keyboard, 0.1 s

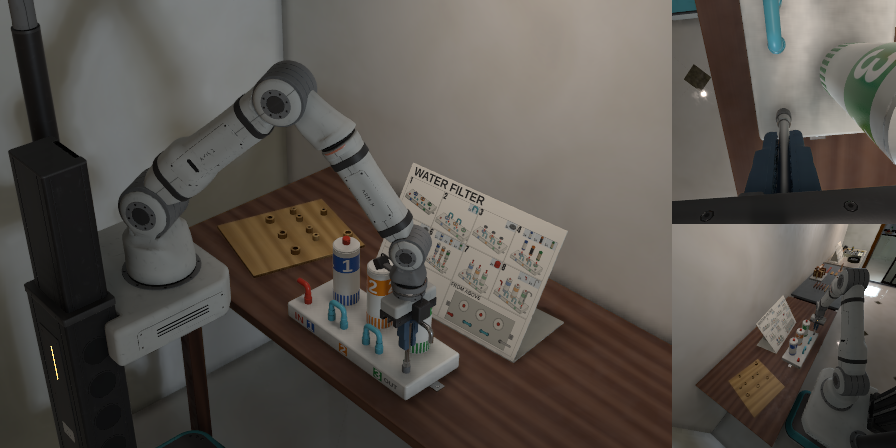R 137 1257 1538, 1 100 -1, 75 0 66, 9. Base. Camera 1375, 0 54 84, 100 0 0

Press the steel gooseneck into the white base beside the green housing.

> z24
